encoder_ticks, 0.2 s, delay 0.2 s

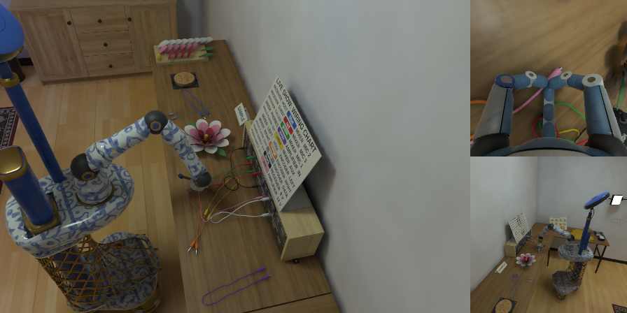R joints 5 58 -27 100 69 63 -96, 511 -65 8, 11 55 -83, 93 23 28, 4, tips 0 -10 133, 8 5 130, -8 6 133. Torso joints 580. Base. Camera 49 -1073 1430, 38 56 -74, 86 -51 5
2108,2706,1740,3186,2838,2762,960,4,0,-10,133,8,5,130,-8,6,133,580,0,0,2048

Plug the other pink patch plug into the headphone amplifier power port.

2099,2660,1727,3202,2810,2778,986,0,0,-3,127,1,1,126,2,-1,125,580,0,0,2048
